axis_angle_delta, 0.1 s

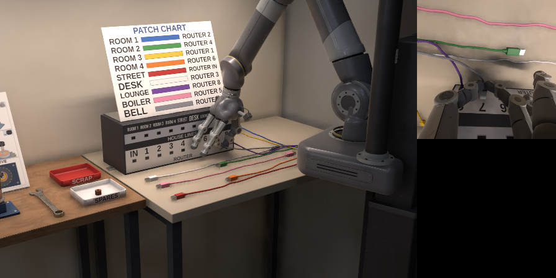R 540 -19 52, 20 -1 -98, 21 98 3, 0, tips 0 -17 175, 30 105 172, 0 5 177, -30 97 175. Base. Camera -509 1372 604, 60 -75 -29, -78 -62 0

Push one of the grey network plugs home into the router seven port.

position: 1.6 -0.4 0.1; rotation: -0.13 -0.94 0.31 0.8; thumb: 0.0 3.1 -1.8; index: 0.0 0.3 -0.1; middle: 0.0 -4.5 -3.4; ring: 0.0 -0.3 0.1
base: 0.0 0.0 0.0
